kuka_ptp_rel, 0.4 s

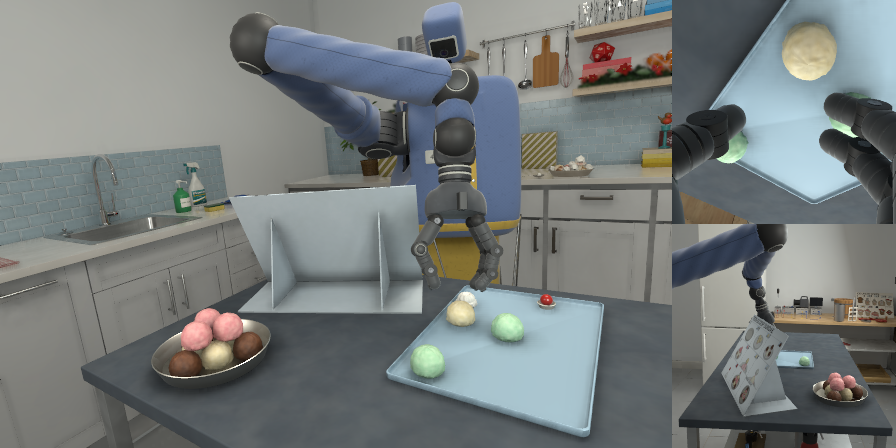R joints 116 21 -112 119 -72 -3 81, 701 -18 103, 30 -3 -95, -25 96 -10, 58, tips 0 -41 176, 15 40 178, -15 40 178. Torso joints 627. Camera 1425 -33 371, -94 -26 -20, -25 96 -9

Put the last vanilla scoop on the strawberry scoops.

PTP_REL {A1 -1.16, A2 -0.92, A3 -0.30, A4 2.94, A5 0.01, A6 -2.20, A7 3.68}
GRIP(58.5)
